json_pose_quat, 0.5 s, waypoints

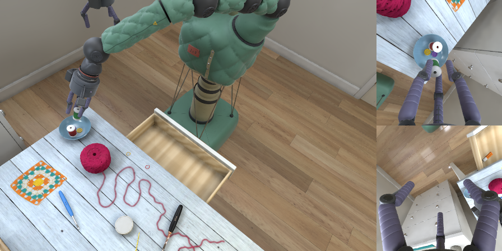R 532 -209 386, 0 0 -100, 0 100 0, 102. L 776 -118 207, 45 -12 -88, 84 -26 47, 32. Camera 1029 463 956, -52 -27 -81, -62 78 13
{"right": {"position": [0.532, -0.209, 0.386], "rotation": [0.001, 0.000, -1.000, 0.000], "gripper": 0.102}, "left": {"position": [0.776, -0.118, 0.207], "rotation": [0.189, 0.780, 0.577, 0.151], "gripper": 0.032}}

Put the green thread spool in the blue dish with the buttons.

{"right": {"position": [0.533, -0.209, 0.386]}, "left": {"position": [0.776, -0.118, 0.165], "rotation": [0.194, 0.779, 0.576, 0.153], "gripper": 0.018}}
